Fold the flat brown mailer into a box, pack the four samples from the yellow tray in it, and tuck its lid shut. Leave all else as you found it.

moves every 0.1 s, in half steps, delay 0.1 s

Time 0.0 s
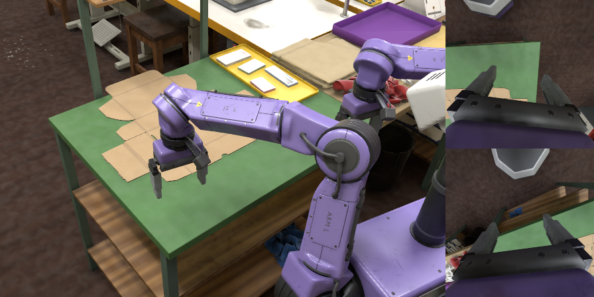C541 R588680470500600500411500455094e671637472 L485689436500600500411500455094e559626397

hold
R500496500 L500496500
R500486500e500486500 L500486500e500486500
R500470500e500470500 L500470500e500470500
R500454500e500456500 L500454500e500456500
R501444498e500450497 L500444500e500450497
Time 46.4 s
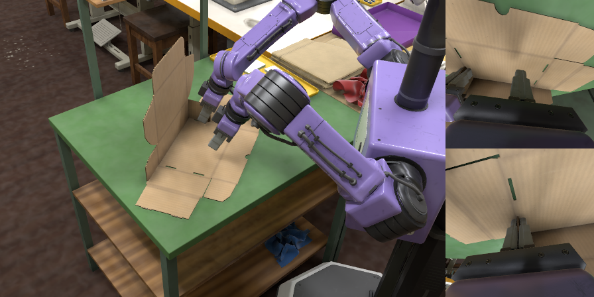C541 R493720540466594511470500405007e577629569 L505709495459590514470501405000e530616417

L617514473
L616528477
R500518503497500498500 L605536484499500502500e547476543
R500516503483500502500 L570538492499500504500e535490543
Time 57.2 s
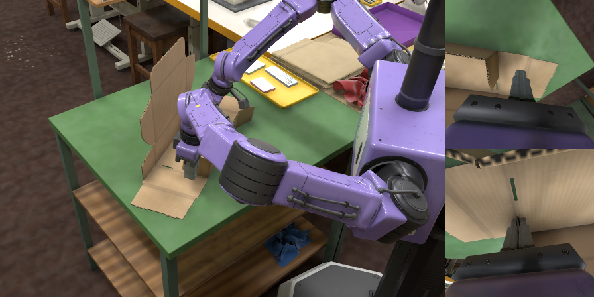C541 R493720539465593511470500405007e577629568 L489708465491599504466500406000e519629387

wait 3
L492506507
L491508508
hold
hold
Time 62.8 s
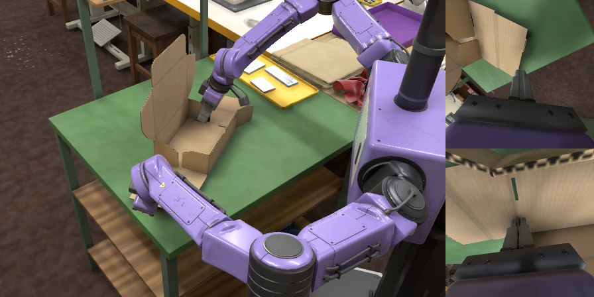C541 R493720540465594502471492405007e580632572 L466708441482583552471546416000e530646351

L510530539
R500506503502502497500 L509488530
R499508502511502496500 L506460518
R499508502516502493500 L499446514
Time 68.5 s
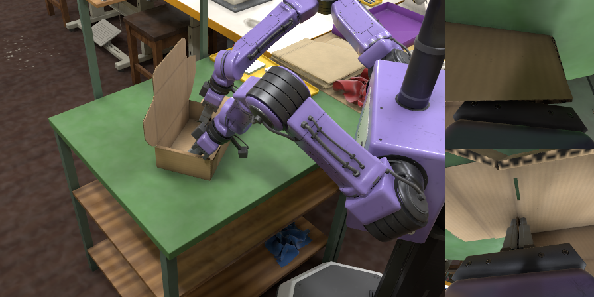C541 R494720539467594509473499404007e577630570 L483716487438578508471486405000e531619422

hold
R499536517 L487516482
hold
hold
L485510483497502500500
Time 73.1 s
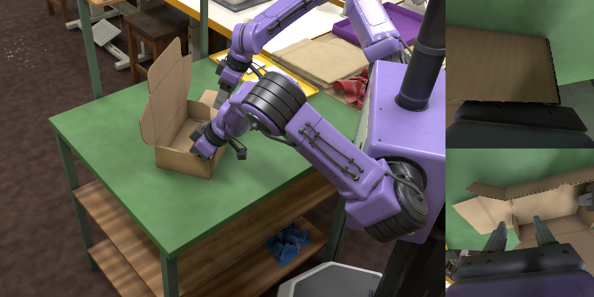C541 R512697533474596505469496405056e594620573 L483717487441580512468491406000e529619419

R612508562497500472500e589538548
R603526557497498475500
R587548549498498478500
R547568537
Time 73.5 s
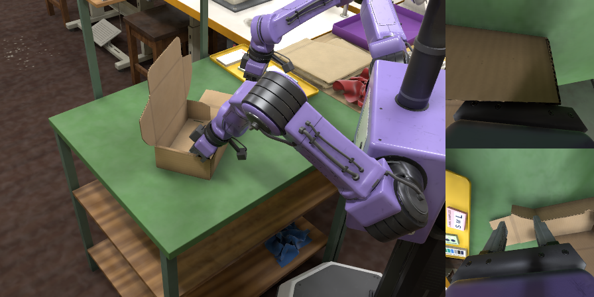C541 R530699542486599503469499405056e607626580 L483717487441580512468491406000e529619419

R502574532
R458556536e460504496
R429530541501500496500e442494489
R412510530e426482477
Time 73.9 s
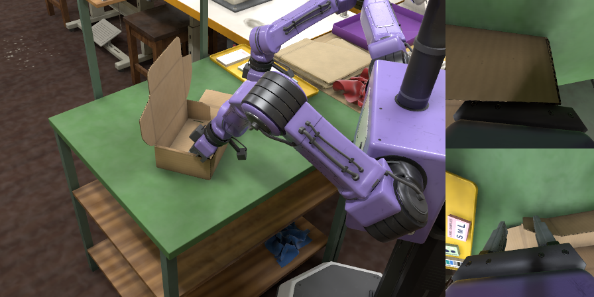C541 R528710549492600503469500405056e605631582 L483717487441580512468491406000e529619419

R406504509499500494500e413480468
R409502479498502493500
R421502452496502492500
R442502428496500492500
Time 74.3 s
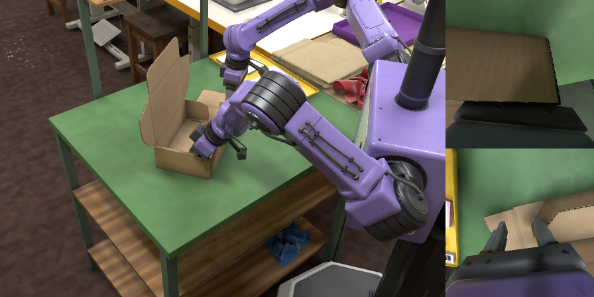C541 R514710548496600502469501405056e592628577 L483717487442580511469491405000e529619419

R465502416496500492500e435488453
R497502411496500492500e459488465
R522504418496500492500
R524504445497500495500
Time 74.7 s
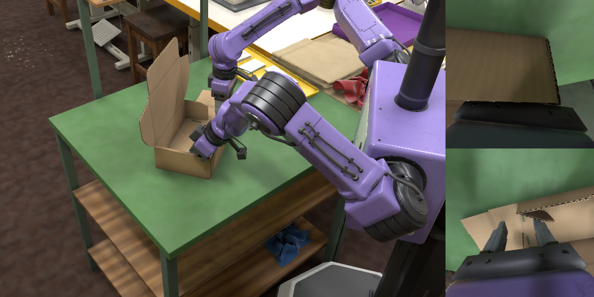C541 R511710531502600500469501405056e579624567 L483717487442580511469491405000e529619419

R512504476
hold
R496500502
R490480502
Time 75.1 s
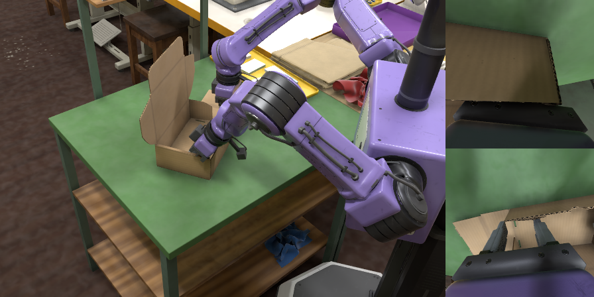C541 R513710528503600500469501405056e579623566 L483717487442580511469490406000e529619419

R483456505
R479440507
R481442508
R485462506e502492497
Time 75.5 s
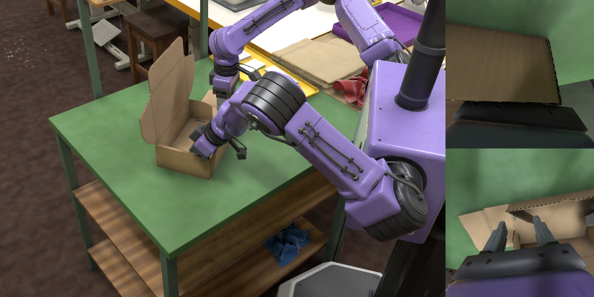C541 R510700529503600499469500405056e580620565 L483717487442580511469491406000e529619419

R489484504
hold
hold
hold
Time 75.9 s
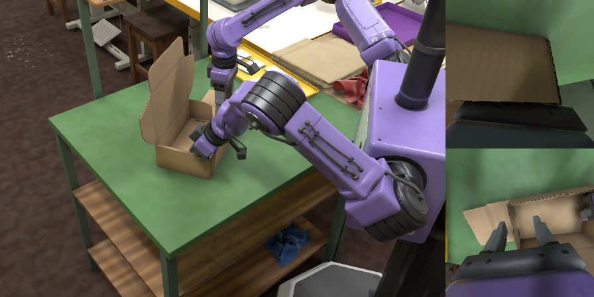C541 R510698529503600499469500405056e580620565 L483717487442580511469490406000e529619419

hold
hold
R496504502
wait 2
R499500546494502513460
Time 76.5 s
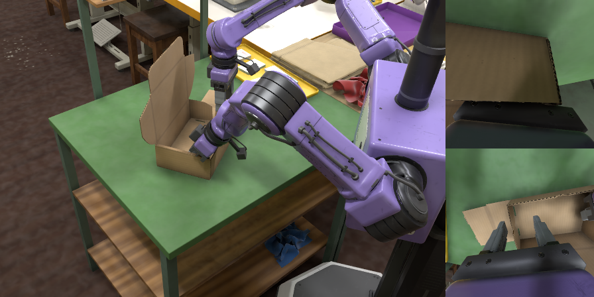C541 R510698529503600500469500405056e580620565 L483717487442580511469490406000e529619419

R502496587488504528460 L493520502506500505500
R507492619482506539460e623560596 L492518501514498501500
R509494620480506541480e626582588 L493518499524498499500
R509504617481506536500 L491516495532498495500
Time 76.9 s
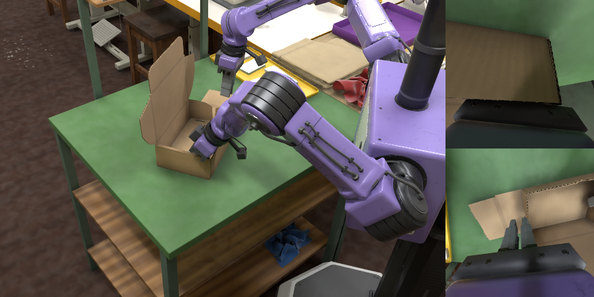C541 R511696547482598490468485407000e599629579 L483717488443581515469496405000e528619417

R510516613479506532500 L491516493532500495500
R511528614478506528500 L491518493525500497500
R512534612476506524500
R511542608477506522500
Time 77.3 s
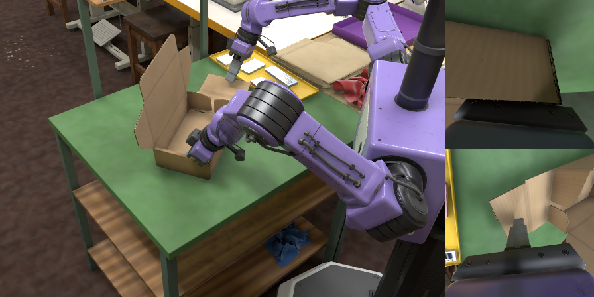C541 R513699565464591479469468411000e614643586 L483717486447581526469510405000e527618411

R509550594478506521500
R502568555486504514500
R496580512
R486566476
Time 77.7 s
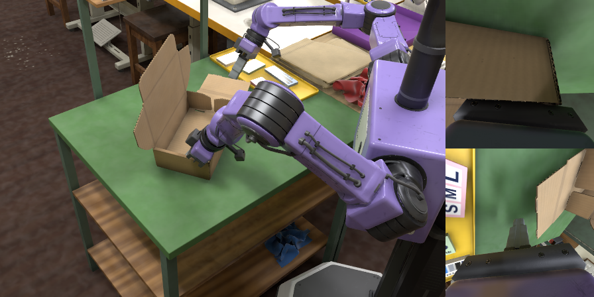C541 R515711579453583469472453416000e623656588 L483717486447581526469510406000e527618410

R483536461 L492520501503498505500
R485492468 L493520502498498509500
R491464483 L492522504491498511500
R492450488 L493522505487498513500
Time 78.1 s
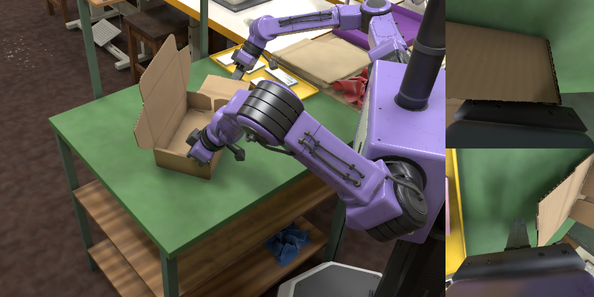C541 R513713574453583470471454416000e621654588 L483717486446581524469508405000e527618411

R491450483 L493524505484500513500
R486452473 L493524505486500512500e503514538
R485452465 L493524505486500512500e503516538
R478446451505500497500
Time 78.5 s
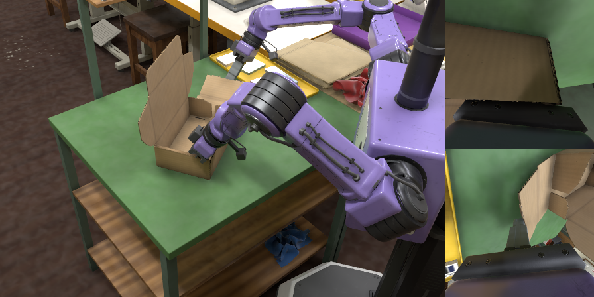C541 R512704570453583470471454416000e621653588 L483717487443581514469495405000e529618417

R473440435511500496500e467452494
R466440421518500494500e450436488
R461450415521500493500
R455462413523500493500
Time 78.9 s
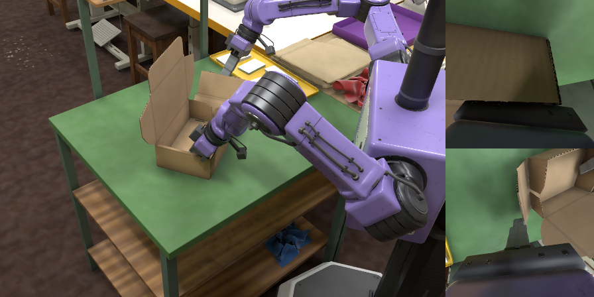C541 R508692558455586477470461413000e616644587 L483717487442581511469491405000e529619419

R453474411526500493500
R453488411528502494500
R453500414529502495500e412420434
R457516422529500495500e411438432
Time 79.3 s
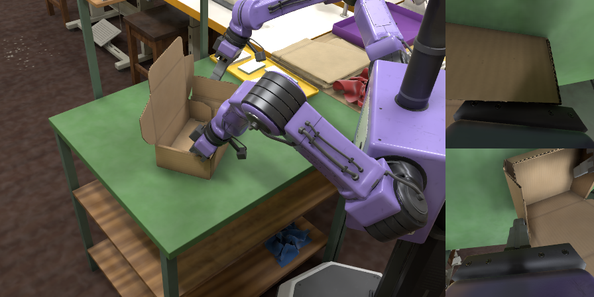C541 R499688540460591495468480407000e597624576 L483717487442581511469491405000e529619419

R461532430526500493500
R465550441523500493500
R468562451521500493500
R475574467
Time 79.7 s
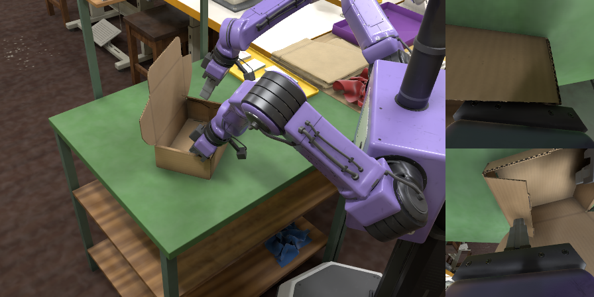C541 R494693529463593509467496406000e585617566 L483717487442581511469491405000e529619419

R480580484506500499500e455520479
R487576500497500510500
R492564507492500519500
R495548509486502530500
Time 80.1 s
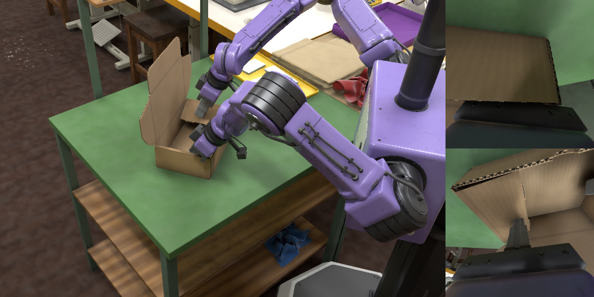C541 R491706526461591512467498406000e575619560 L483717487442581511469491405000e529619419

R498536506484502536500
R501532508486504537500e527528542
R503534512491502531500e520536542
R505534517505502517500e501524518
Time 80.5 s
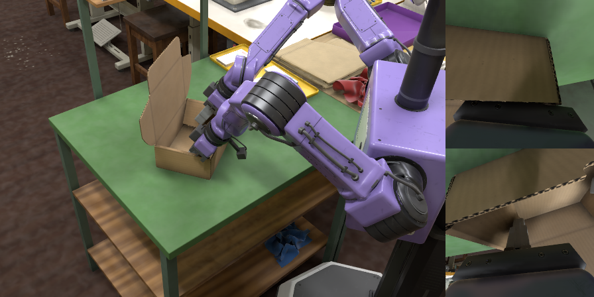C541 R491712527442581506468483407000e579622566 L483717487442581511469491405000e529619419

R504530521522500502500
R507524526535502492500
R508518532537502489500
R508508537532502489500 L491520498
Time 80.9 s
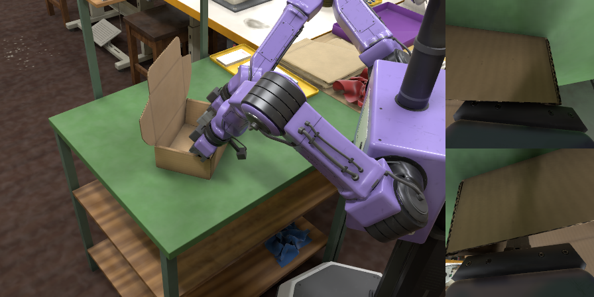C541 R492716530441579517468496405000e577623565 L483717487442581511469491405000e529619419

R510500539525500492500 L489520494
R507496542519500495500 L488520490
R505494545515502497500 L488520486
R501500537 L488520486
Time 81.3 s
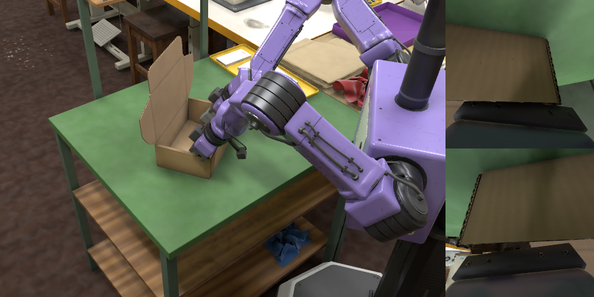C541 R495715534444578527469511406000e575619560 L483717487442581511469491405000e529619419

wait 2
R498502519
hold
L489520488
R496510517 L489520491
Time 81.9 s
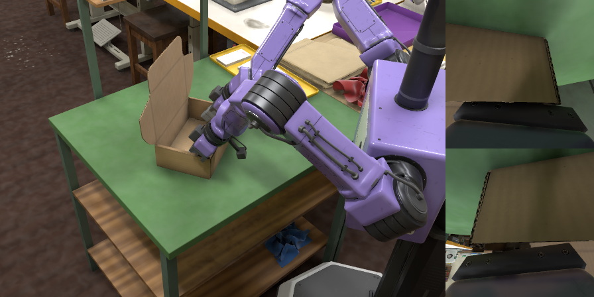C541 R495715536445578529468513406000e576618560 L483717487442581511470491405000e529619419

R494518513 L489518494
R494526513 L491516495
R494528511 L491514498505502507500
R494532511 L493514499
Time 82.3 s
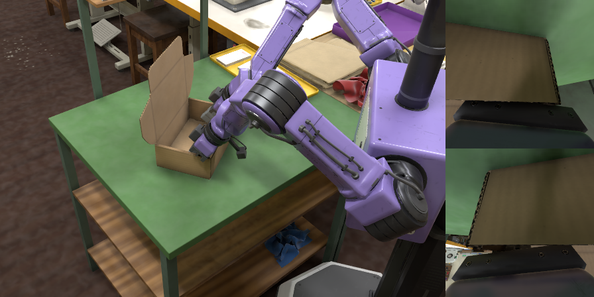C541 R495716536445578530468513406000e574619559 L483717487442581510470491405000e529619420

R495534509 L493514502
R494532511 L493514502
R494532511
hold
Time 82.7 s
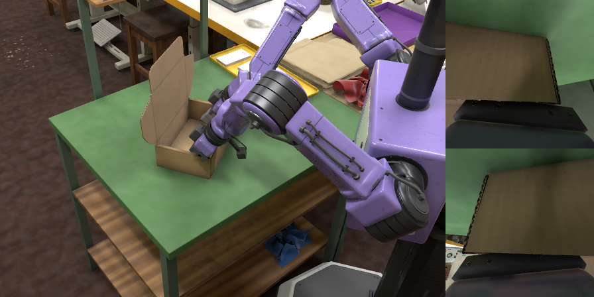C541 R495717536446579530468515406000e573619559 L483717487441580511469491405000e529619420

hold
R492520507496502505500 L493482509511498493500
R489510501492502507500 L493446515517496478500e489488443
R487500497490502510500 L491406511520486465500e487484420
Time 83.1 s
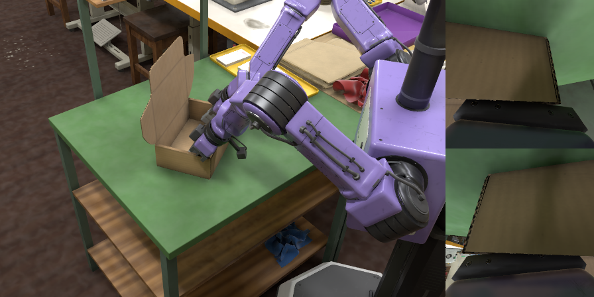C541 R495718536447579530469514406000e573619559 L483717488443581512469492405000e529619419

R487494494491500511500 L498392499518478455500e488490416
R490494497 L503412484528470446500e483504409
L506442474542464438500e476522396
R494498501499502504500 L503464464551460436500e470538387
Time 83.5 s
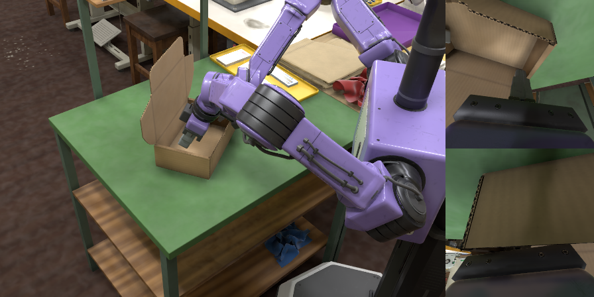C541 R494717534445579525468508406000e575620561 L483700488463591518482512402000e527617404

R497500498497502500500 L500470462554458436500e474550385
R494494482489502494500 L498472465554458436500e481560390
R489488463480500484500 L493472467554456436500
R479492443479500475500e475504480 L487470469556456437500
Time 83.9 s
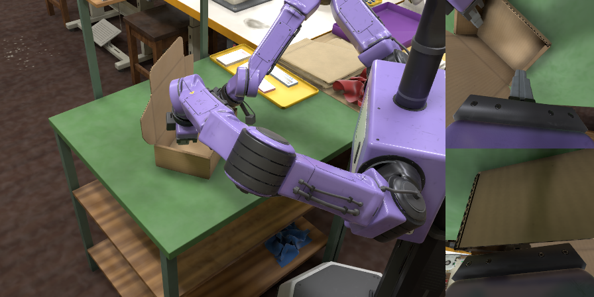C541 R493716534445580524467506406000e575620561 L484694482492590542518543411000e522625384

R475506426482500468500e453514465 L478470470556456437500
R472518416485500465500e437528454 L468472469556456437500
R474522418486500466500e436534452 L461472472556458437500
R481522444490500477500 L458468472556458437500
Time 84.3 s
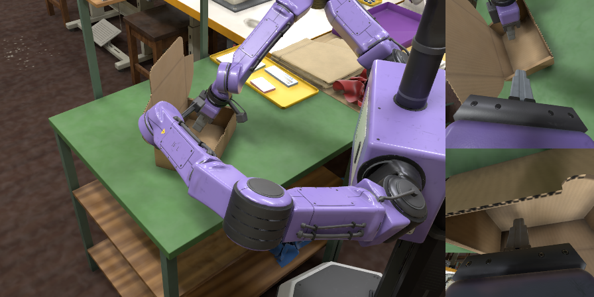C541 R488717520464592513467501405000e565623553 L479688476509567574564553444000e522641366

R493522474 L457466473556458437500
R499522494 L454466471556456437500
R502522501 L454468471556456437500
R502524501 L451468466556456437500
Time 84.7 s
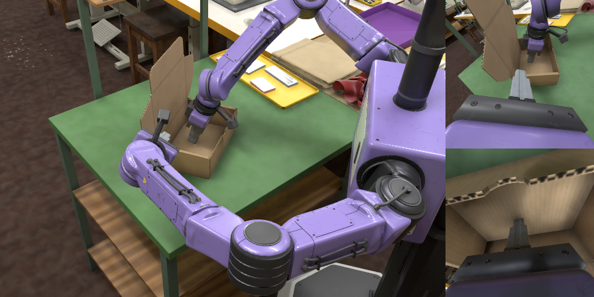C541 R487720514470595510467500405000e562625550 L472682471507534594592534481000e524652357

R502532501 L449472467553458440500
R502532501500500497500 L462484477537472458500
L479494491
L490500500
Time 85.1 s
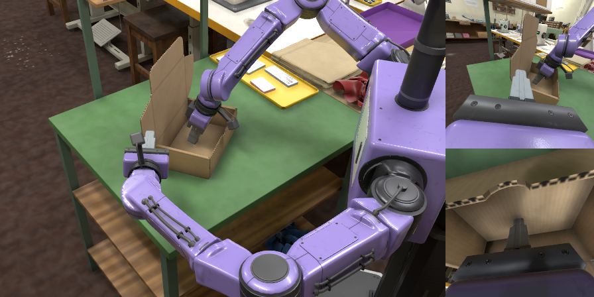C541 R487720514469595511467500405000e562625550 L465677466492508599600505507000e527659353

hold
L494504501500498500500
hold
hold
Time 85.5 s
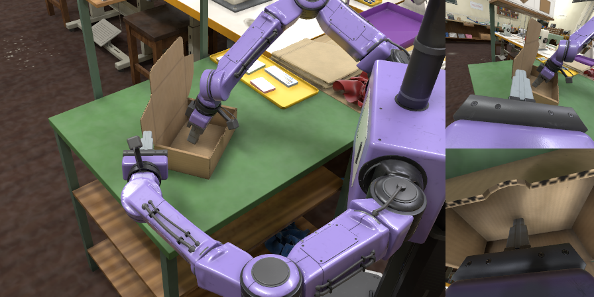C541 R487720514470595511467500405000e562626550 L465677465490506599600503509000e527660352

L451502517500500500540e478506534
L407502533500498500540e455510569
L377502545500498500540
L380502550500498497525
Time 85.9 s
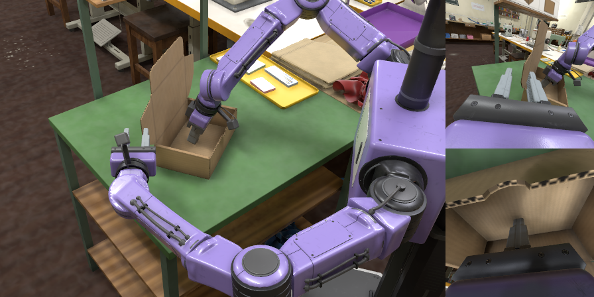C541 R487720514470595511467500405000e562625550 L452676470490506599599503510042e521661362

L418500560
L462502570
L509504556
L537504530
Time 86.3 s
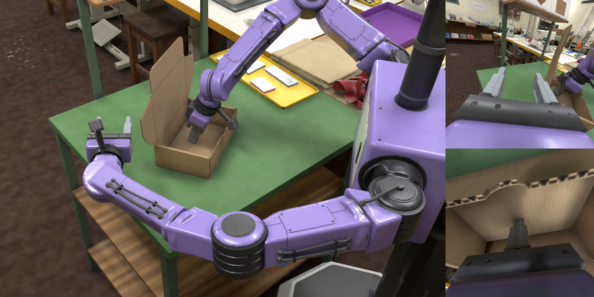C541 R487720514470595510467500405000e562625550 L444676481490506599600503510059e515661377

L557506499500500500500
L565506480500504500500
L571508482498512499500
L571508498498520499500
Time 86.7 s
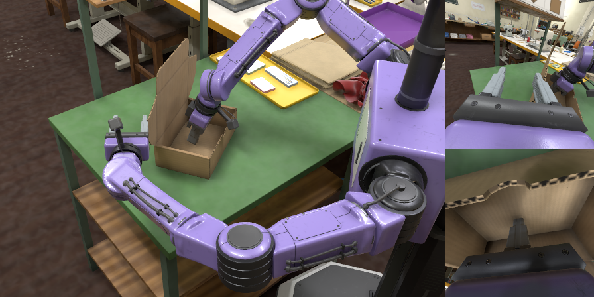C541 R487720514470595511467500405000e562626550 L456676479492506599600503508058e519660366

L562506524500528497500e498504506
L550504550500534497500e484508539
L529500569500538497500
L510498580498538496500
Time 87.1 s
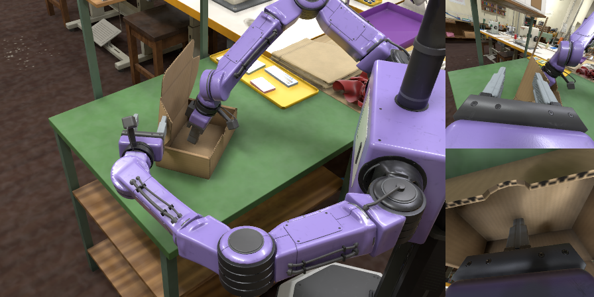C541 R487720514470595511467500405000e562625550 L466677485511506599599502489058e517661371

L486498581498534496500
L474500574498528496500
L476502552498518499500
hold
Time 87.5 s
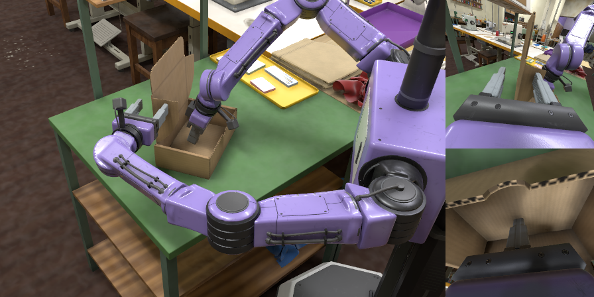C541 R487720514470595511467500405000e562625550 L464676497530506595595500470059e513662394

L493504512500500500500
L493504505
hold
hold
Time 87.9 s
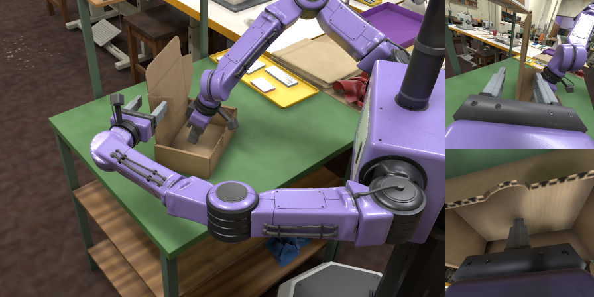C541 R487720514470595511467500405000e562625550 L463676498530506595595500469059e512662395

L499506504500500497460
L506506502498500496460
L510506503498500496460
L510508503498500496480
L506510505
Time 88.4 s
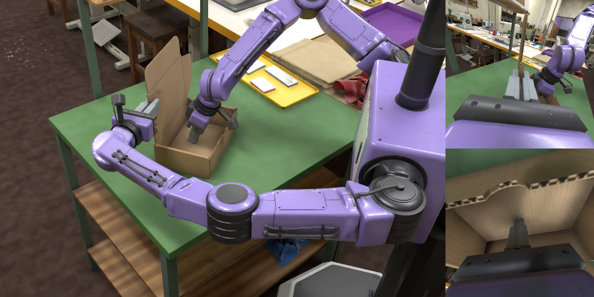C541 R487720514470595511467500405000e562626550 L465675497531506595595499469007e512662393

R502526501
R509494507499492494500e510500516
R518454512501486493500e530486529
R525414520502480491500e547472537
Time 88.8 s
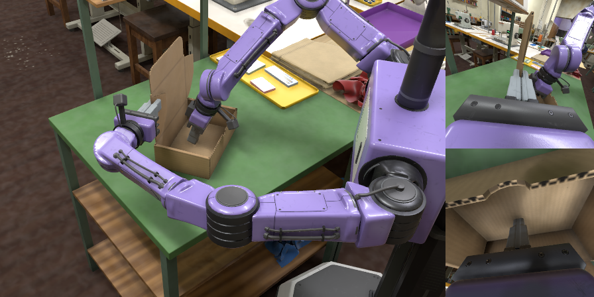C541 R487720514471595510468501405000e562625551 L466675497531506595595498469005e513662392

R527392524502478491500e554466535
R532400541504472488500e557474543
R535416559507464488500e561488552
R542434579508454486500 L498510503
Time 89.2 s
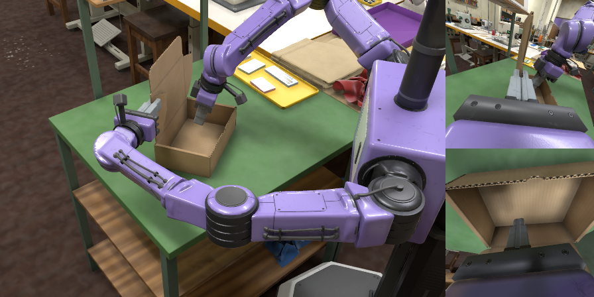C541 R492703519475596508482504402000e571621558 L466675497531506595595498469005e513662392

R544450586508452486500
R531472563506466489500
R515490532504482495500
hold
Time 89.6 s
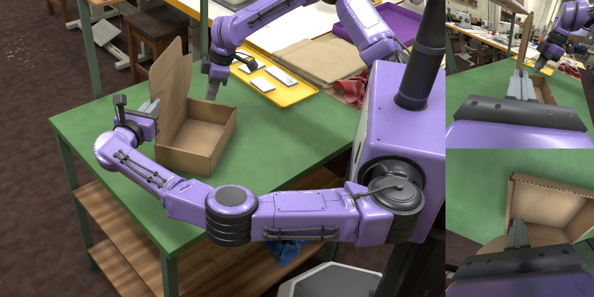C541 R500693533480598506511508401000e583622568 L466675498531506595595497469005e513662392

R499500502
hold
hold
hold
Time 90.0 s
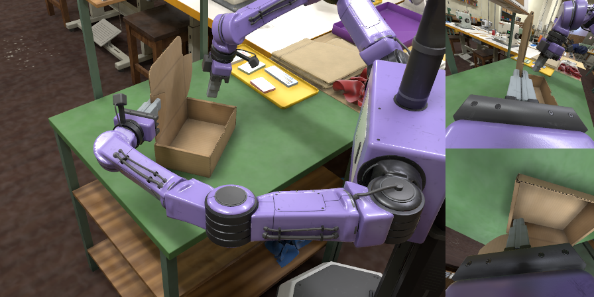C541 R500693533480598507512509401000e583621568 L466675498531506595595497469005e513662392

hold
R502500501
hold
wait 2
R532506531499492494540
